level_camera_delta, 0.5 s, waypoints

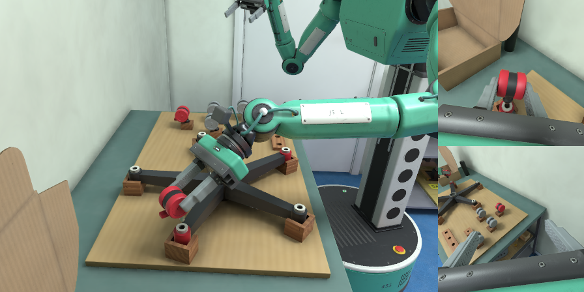R 81 195 1402, -62 46 -64, -74 -6 67, 110. L -66 379 502, -71 51 -48, -56 0 83, 41. Base. Camera 537, 1 48 88, 100 -1 0

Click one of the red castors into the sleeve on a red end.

R500500500500500500500 L498514504500500500489 B500500500
